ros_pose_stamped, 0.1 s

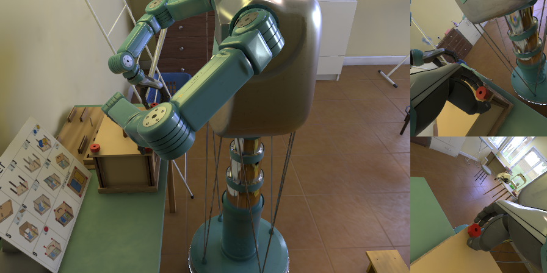R 343 -167 932, 0 0 -100, -93 -37 0, 41, tips 15 19 124, 23 75 125, 6 75 125. L 346 103 932, 0 1 -100, 32 95 1, 40, tips 15 -19 124, 24 -74 125, 7 -74 125. Base. Camera 185 1014 1597, -3 -82 -57, -100 4 -1
right_pose: {position: {x: 0.3432, y: -0.1671, z: 0.9315}, orientation: {x: -0.828, y: 0.560, z: 0.000, w: 0.002}}
right_gripper: {position: 0.0405}
right_thumb: {thumb_x: 0.0147, thumb_y: 0.0193, thumb_z: 0.1241}
right_index: {index_x: 0.0235, index_y: 0.0747, index_z: 0.1252}
right_middle: {middle_x: 0.0064, middle_y: 0.0749, middle_z: 0.1251}
left_pose: {position: {x: 0.3456, y: 0.1027, z: 0.9316}, orientation: {x: -0.160, y: -0.987, z: -0.005, w: 0.002}}
left_gripper: {position: 0.0400}
left_thumb: {thumb_x: 0.0153, thumb_y: -0.0190, thumb_z: 0.1242}
left_index: {index_x: 0.0237, index_y: -0.0743, index_z: 0.1255}
left_middle: {middle_x: 0.0066, middle_y: -0.0738, middle_z: 0.1252}
base: {forward: 0.0000, left: 0.0000, turn_left: 0.000}

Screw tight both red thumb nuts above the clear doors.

right_pose: {position: {x: 0.3430, y: -0.1673, z: 0.9315}, orientation: {x: -0.917, y: 0.400, z: 0.001, w: 0.002}}
right_gripper: {position: 0.0333}
right_thumb: {thumb_x: 0.0157, thumb_y: 0.0232, thumb_z: 0.1241}
right_index: {index_x: 0.0234, index_y: 0.0731, index_z: 0.1252}
right_middle: {middle_x: 0.0064, middle_y: 0.0730, middle_z: 0.1251}
left_pose: {position: {x: 0.3445, y: 0.1019, z: 0.9318}, orientation: {x: 0.022, y: -1.000, z: -0.002, w: 0.002}}
left_gripper: {position: 0.0326}
left_thumb: {thumb_x: 0.0153, thumb_y: -0.0230, thumb_z: 0.1237}
left_index: {index_x: 0.0237, index_y: -0.0726, index_z: 0.1250}
left_middle: {middle_x: 0.0066, middle_y: -0.0716, middle_z: 0.1247}
base: {forward: -0.0001, left: 0.0000, turn_left: 0.000}
